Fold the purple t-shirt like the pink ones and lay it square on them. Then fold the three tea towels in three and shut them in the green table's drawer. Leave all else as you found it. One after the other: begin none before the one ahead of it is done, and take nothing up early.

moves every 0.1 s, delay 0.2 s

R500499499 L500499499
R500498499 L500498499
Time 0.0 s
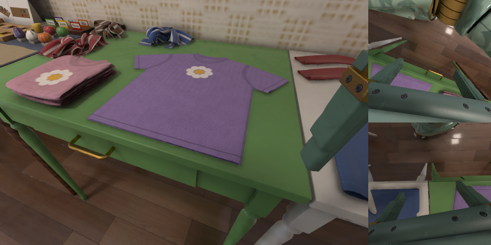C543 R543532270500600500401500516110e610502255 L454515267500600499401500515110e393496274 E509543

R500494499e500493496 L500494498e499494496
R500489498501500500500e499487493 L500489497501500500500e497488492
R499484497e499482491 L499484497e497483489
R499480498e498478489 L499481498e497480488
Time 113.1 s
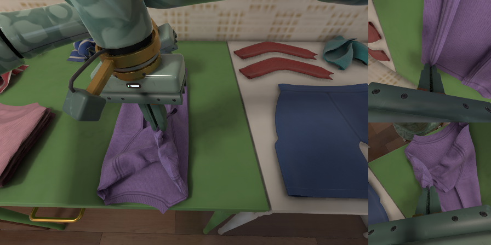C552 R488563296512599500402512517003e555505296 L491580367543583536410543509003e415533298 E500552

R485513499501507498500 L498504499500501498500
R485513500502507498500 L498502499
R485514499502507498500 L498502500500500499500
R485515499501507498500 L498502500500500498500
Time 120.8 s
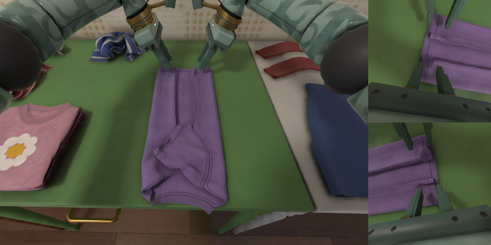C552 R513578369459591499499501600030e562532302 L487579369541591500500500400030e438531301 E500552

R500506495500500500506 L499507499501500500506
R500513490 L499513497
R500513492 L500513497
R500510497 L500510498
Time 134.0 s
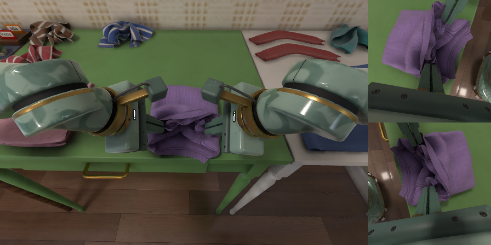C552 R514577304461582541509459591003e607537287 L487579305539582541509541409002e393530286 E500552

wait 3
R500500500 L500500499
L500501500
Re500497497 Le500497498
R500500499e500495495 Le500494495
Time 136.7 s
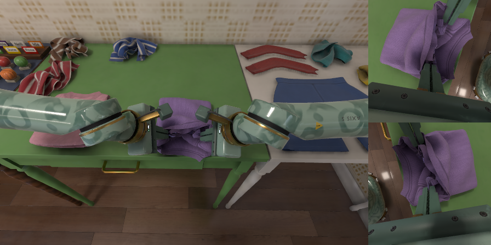C552 R513601316461582541509459591003e607550288 L487602316539582541509541409002e394543289 E500552

R500484496 L500484494
R500490495 L500490491
R500494493 L500494489
R500497491499500500500 L500497487499500500500
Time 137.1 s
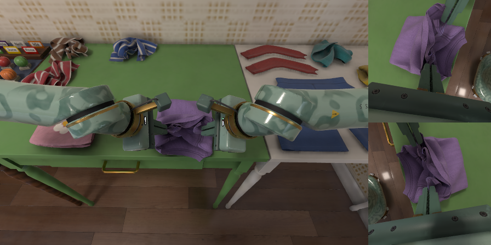C552 R513592314461582541509459591003e608545289 L487593315539582541509541409002e394538289 E500552

R500498491 L500499487
R500501493498499500500 L500502489499501500500
R500505494 L500505492498501500500
R500510495499500500500 L500510494
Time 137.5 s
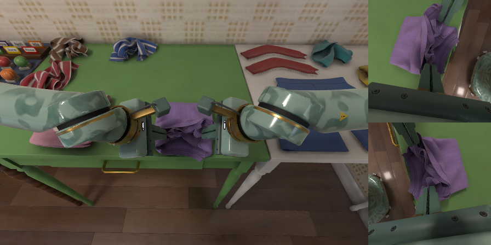C552 R513591311461583540509460591003e608544289 L487592310539583541509540409002e394537289 E500552

R500514496499500500500 L500514495499500500500
R500518497498500500500 L501518497499500500500e502508501
R500520497 L501520498499500500500
R500512498 L500512499499500500500
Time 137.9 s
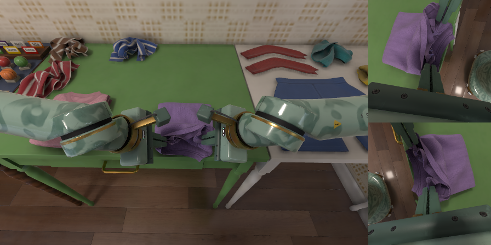C552 R514596309460584538508462592003e608547289 L487598307539584538509538408002e394540289 E500552

R500504499 L499504499
hold
hold
hold
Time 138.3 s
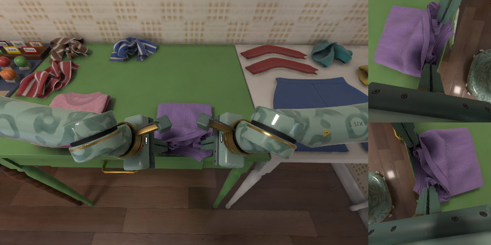C552 R513601309460584537508463593003e608550288 L487603307539584537508537407002e394543289 E500552

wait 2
R500499499500500500510 L500499499500500500510
R500499499499499500509 L500498499500500500509
R500498498499499500505 L500498498499500500506
R500497496498500500500 L500497496498501500500
R500496493497500500504 L500497494497501500500
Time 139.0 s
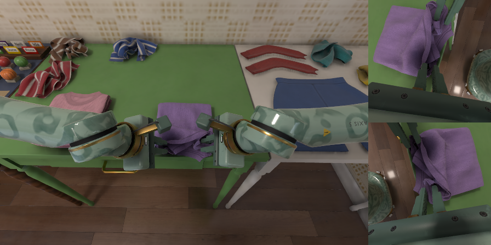C552 R513601308460584536508464593011e608550288 L487602306539584537508536407011e394543289 E500552

R502496490496499500500 L498497490496501500500
R505496486494498500500 L496496487494501500503
R507495485493498500500 L493494487493501500500
R509493487493499499504 L491493490493502501500
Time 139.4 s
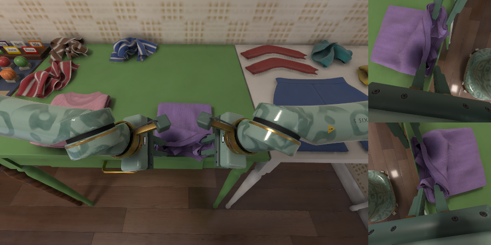C552 R514600306460586532507468594020e609549288 L486601304540586532507532406019e393542289 E500552

R512490493494499499500 L488491495494502501500
R514488498495499500500 L485488499495501500504
R517485502495499500500 L483484502496501500500
R518483504496499500504 L481483504496501500500
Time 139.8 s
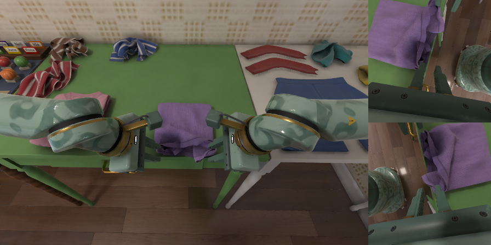C552 R518597301460589522505478597024e613547285 L482598300540589523505523403022e389539285 E500552

R517483504496499500500 L483484505495501500500
R515485505496499500500 L485485506495501500504
R512488510495499500500 L488487510496501500500
R509491514495499500504 L491490515496501500500
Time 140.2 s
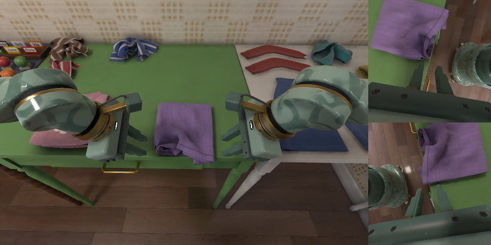C552 R526590302459590516503484599028e619542279 L475591302541590516504516401026e382535279 E500552

R508493521496499499500 L492492522495501501500
R508493527496499499500 L493492528495501501504
R506493533495499500500 L494493534496501500500e510493510
R505494539495499500504 L496494539496501500500
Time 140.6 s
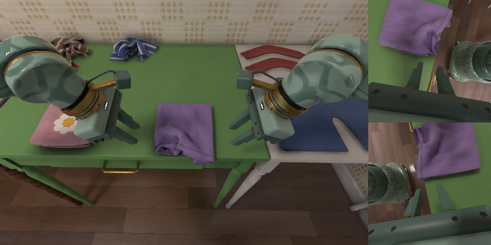C552 R530586309460591509502491600032e620539278 L470587309541591509502509400030e381532277 E500552

R504495544496499500500 L497495543496501500500
R502497542497500500500 L498496542496501500500
R501498526498500500500 L499498527
R501499508 L500499508500500500503
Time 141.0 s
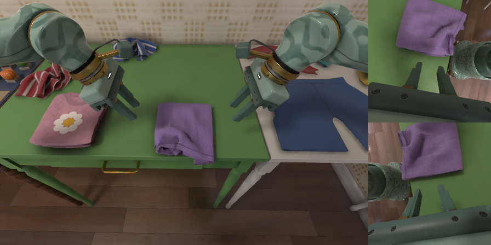C552 R532583326459591501500498600036e615538284 L468584325540591502501502400034e386530283 E500552

R500499500 L500499499
hold
hold
R500500499
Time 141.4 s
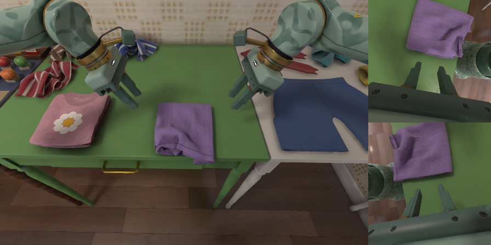C552 R533583333459591500500500600036e611537287 L467584333541591500500500400037e390530286 E500552

hold
hold
hold
R487509513497499500500 L513509514497500500500
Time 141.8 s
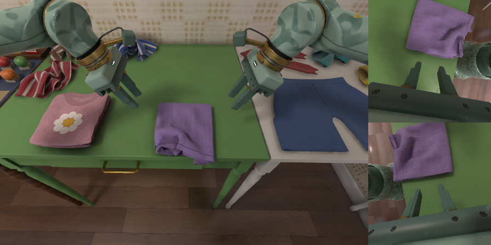C552 R533583333459591500500500600036e611537287 L467584333540591500500500400037e390530286 E500552

R475519526494499500503 L527518528494501500503
R472523530493499500500 L530523533493502500500
R475521526494499500500 L527521528494501499500
R479518518495499500500 L523518519495501499500
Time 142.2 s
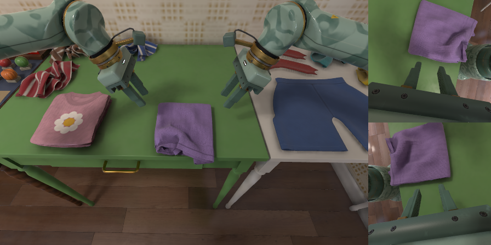C552 R527587338460591495499505600039e604539293 L473588339540591496499496400038e398532292 E500552

R482518513496499500500 L519518514496501500500
R485519509497499500500 L516518510497500500500
R488517506498500500500 L513517506498500500500
R491515503499500500500 L510515503499500500500
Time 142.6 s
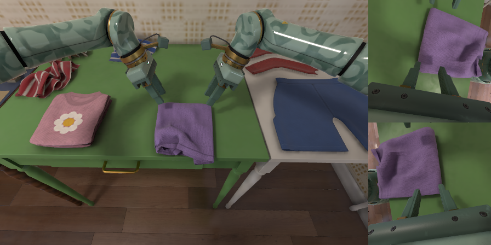C552 R519595347460591487497513599039e588542300 L482596348541591487497487401040e415537301 E500552

R494514502499500500500 L507514502499500500500
R497513501 L503513501
R499512500 L501512500
R500510499 L500510499
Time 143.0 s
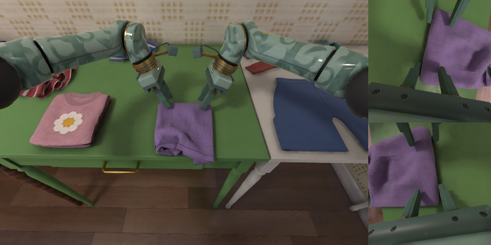C552 R514602349460590483496516599039e581546302 L487603350540590484497484401040e422542302 E500552

R500508499 L500508500
R500505499 L500505500
hold
hold
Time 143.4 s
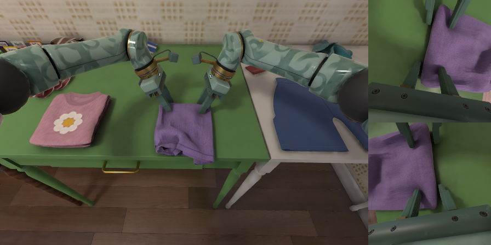C552 R513608349460590483496517599039e580549302 L487609350540590484497484401040e423544302 E500552

hold
hold
R500500500
hold
R500500500500500500494 L500500500500500500494
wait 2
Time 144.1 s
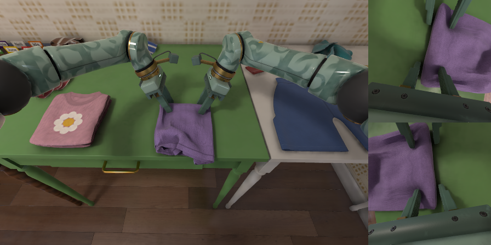C552 R513608349460590483496517599036e580549302 L487610350540590484497484401040e423545302 E500552

R500500500500500500492 L500500499500500500492
hold
hold
R500501499501500500494 L500500500500500500494
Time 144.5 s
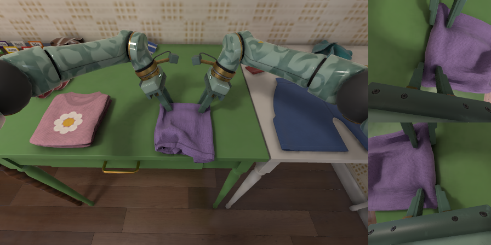C552 R514608349460590483496517598026e580549302 L487610350540590484497483401026e424545303 E500552

hold
R500501500
R500501500500500500493 L500500500500500500493
hold
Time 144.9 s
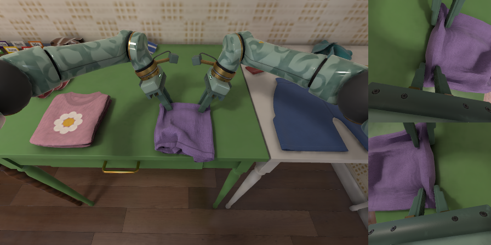C552 R514608349460590483496517599020e580549302 L487610351540590484497483401020e424545303 E500552

R500501500
R500501500500500500494 L500500500500500500494
hold
L500501500
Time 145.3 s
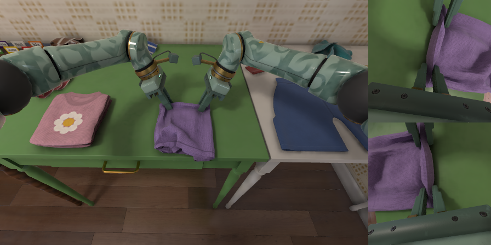C552 R513608349460590483496517598009e580549302 L488609351541590483497483401009e424545303 E500552

hold
hold
R500502500
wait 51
R500491500502500500500 L500490500502500500500
R500479501504501500500 L500478500504499500500
R500472501505501500500 L500472500505499500500
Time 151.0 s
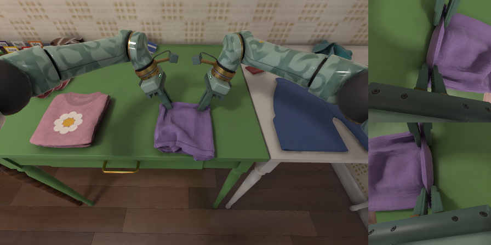C552 R513608349459590483496517598009e580549302 L488609351541590483497483401009e424545303 E500552

R500472501505501500500 L499472500505499500500
R500472502505501500500 L500471502505499500500
R500471503504501500500 L500470503504499500500
R500470504504500500500 L500470502504499500500
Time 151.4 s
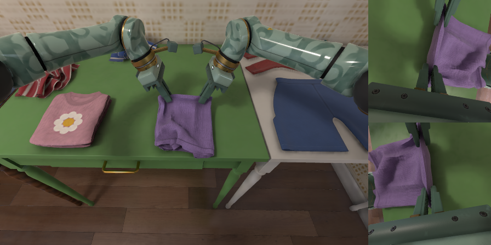C552 R513598350459591490498510599008e584544301 L487599351541591490498490401008e419539302 E500552

R500470505504500500500 L500470503505499500500
R499469505504501500500 L500470505505500500500
R500470506505501500500 L500470506504499500500
R500470506505501500500 L500470506504499500500
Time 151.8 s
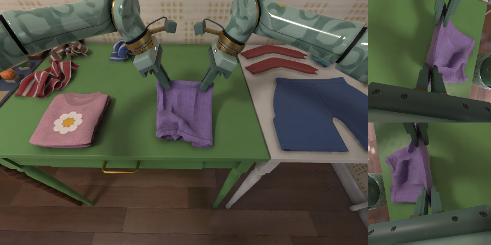C552 R514585352459591496499504600008e586537301 L488586352541591497500497400008e416531301 E500552

R500470506504501500500 L500470506504499500500
R500470507504501500500 L500470506504499500500
R500471508505501500500 L500471506504499500500
R500471508505501500500 L500471507505499500500
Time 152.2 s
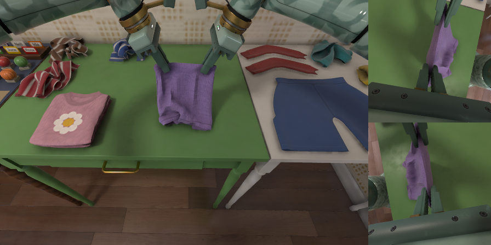C552 R513571355459591503500497600008e586529301 L487573356541591503501503400008e417524300 E500552

R500471507504501500500 L500471507505499500500
R500472508504501500500 L500472507505499500500
R500472509505501500500 L501472508505499500500
R500473509505501500500 L501473509504499500500
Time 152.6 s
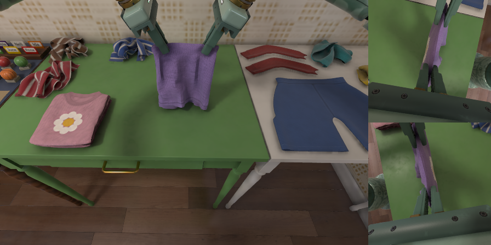C552 R513559358459591509502491600008e584523300 L487560359541591510503510401008e418518299 E500552

R500473509505501500500 L500473509504499500500
R500473510505501500500 L500473510505499500500
R500475510504501500500 L501475509505499500500
R500485505503501500500 L501485505
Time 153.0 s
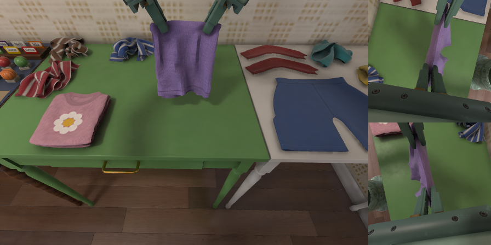C552 R513547363459590516503484599008e581516300 L488548363540590516504516401008e421512299 E500552

R500494502
L500499500
R500500499
hold
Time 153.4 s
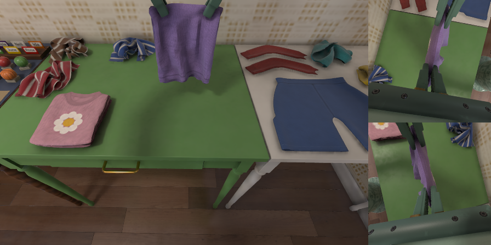C552 R514540366460589521504479598008e578513299 L488541366540589521505520402008e424509298 E500552

hold
hold
E500499
E500491
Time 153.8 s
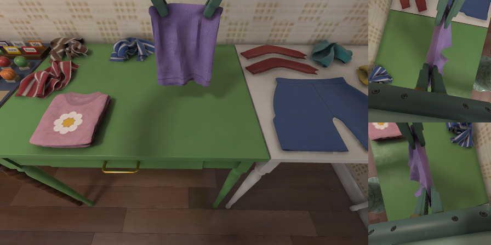C552 R514540366460589521504479598008e579513299 L488541366540589521505520402008e424509298 E500552

E500479
E500473
E500479
hold
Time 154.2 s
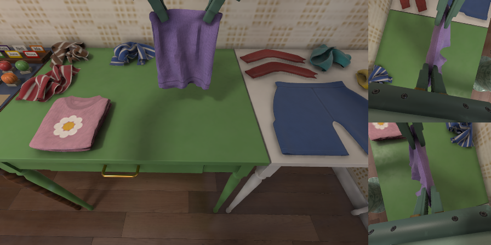C550 R514541365460589521504479598008e579513299 L488542366540589521505520402008e424510298 E500550

hold
hold
hold
hold
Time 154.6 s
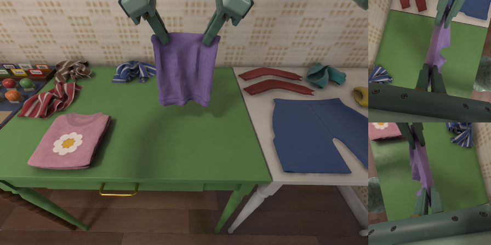C546 R513542364460589521504479598008e579515298 L488544365540589521505520402008e424511297 E500546

hold
hold
hold
B500505500
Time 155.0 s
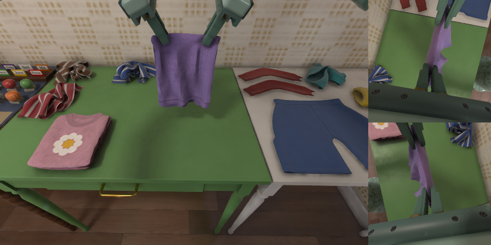C546 R513542364460589521504479598008e579515298 L488544365540589521505520402008e424511297 E500546

B499513500
B498522500
B497531501
B497539501
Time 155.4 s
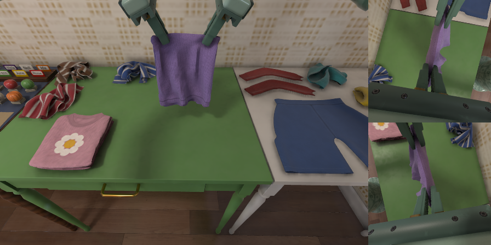C546 R513543364459589521504479598008e578515298 L488544365540589521505520402008e423511296 E500546

B497545501
B496551501
B496556500
B496559500
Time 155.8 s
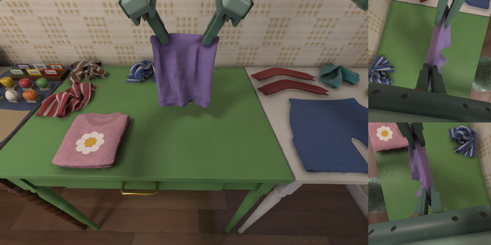C546 R513542364459589521504479598008e578515298 L488544365540589521505520402008e424511297 E500546

B495560501
B495560501
B495560501
B496558501
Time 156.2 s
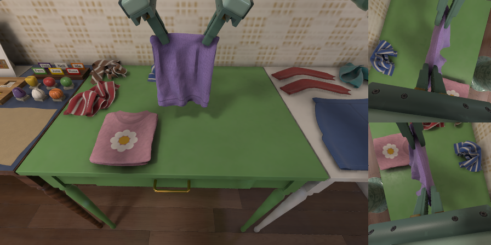C546 R513543364460589520504479598008e579515298 L488544365540589521505520402008e424511296 E500546

B496554501
B496548501
B497541501
B498535501
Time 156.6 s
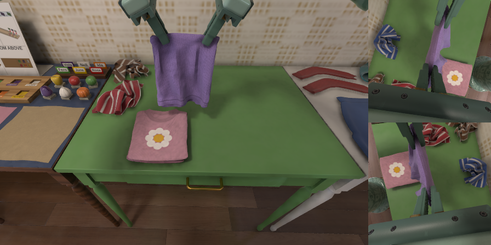C546 R514543364460589521504479598008e579515298 L488544365540589521505520402008e424511297 E500546

B498527500
B498518500
B499509500
hold
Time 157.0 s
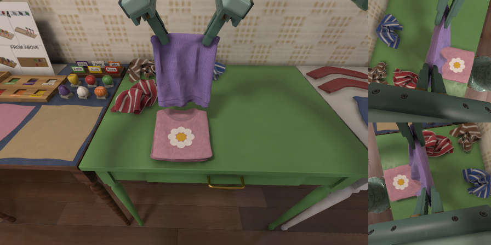C546 R514543364460589521504479598008e579515298 L488544365540589521505520402008e425511296 E500546

hold
hold
hold
hold
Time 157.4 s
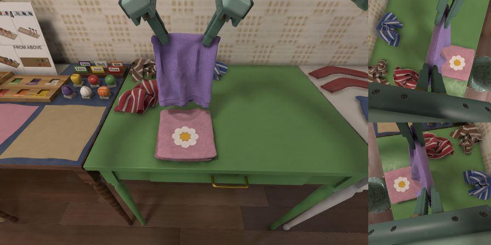C546 R513543364460589521504479598008e578515298 L488544365540589521505520402008e424511296 E500546

hold
hold
hold
hold
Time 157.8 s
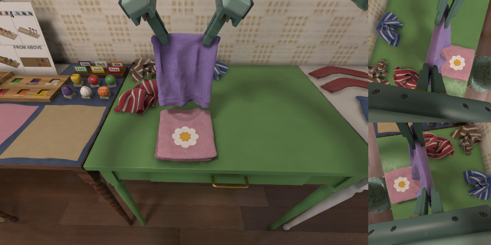C546 R513542364460589521504479598008e579515298 L488544365540589521505520402008e424511297 E500546

hold
hold
hold
hold
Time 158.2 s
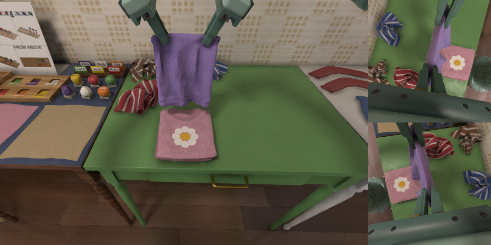C546 R513542364460589521504479598008e579515298 L488544365540589521505520402008e424511297 E500546

hold
hold
R500500510501500500500 L500500510501500500500
R499502521503501500500 L500502521503500500500
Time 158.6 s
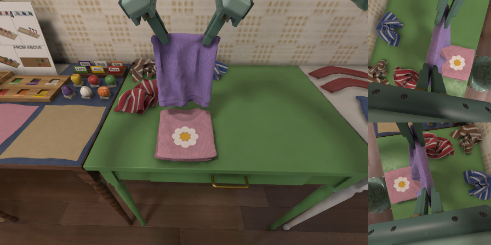C546 R513543364460589521504479598008e579515298 L488544365540589521505520402008e424511297 E500546

R499504524503501500500 L500504523503500500500
R499505521503501500500 L500505521503500499500
R499505516503501500500 L500506517504499499500
R499508513504501500500 L500508514504499500500
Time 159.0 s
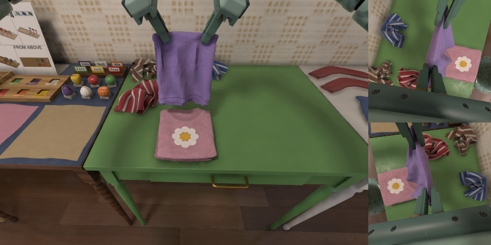C546 R513544371460589523505477597008e572516299 L487545372540589523505523403008e430513298 E500546

R500513511 L500512511503499500500
R500518509503500500500 L500518510503499500500
R500519507503501500500 L500519507
R500518504502501500500 L500517504502500500500
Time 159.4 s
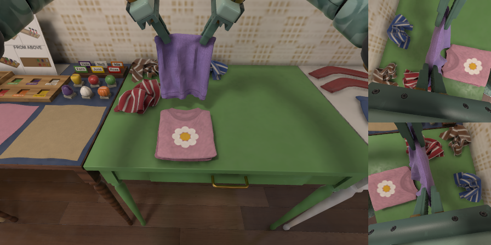C546 R513548378460588527506473596008e568518301 L487549378540587527506527404008e434516300 E500546

R500511498502500500500 L500511498502499500500
R500505491502500500500 L499505491502499500500
R501501484 L499501484502500500500
R501500478501501500500 L500500478
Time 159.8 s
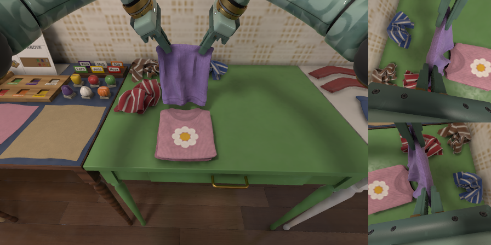C546 R513556379460587530506470595008e571523301 L487557380540587530506530405008e432520300 E500546

R500501474 L500501475501500500500
R500501473501500500500 L499501473
R500501474501500500500 L499501473501500500500
R500502476501500500500 L499502476
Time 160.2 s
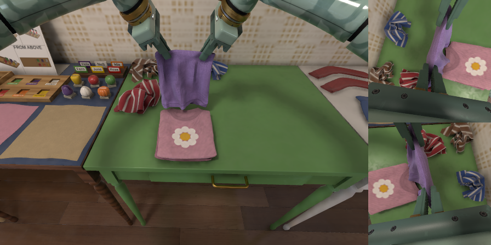C546 R513557371461586532507468594008e581524299 L487558372540586532506532406008e420520298 E500546

R500504478501500500500 L500504479501499500500
R500506481501500500500 L500506482502499500500
R500509482502500500500 L499508483502500500500
R500511483502500500500 L499511483502500500500
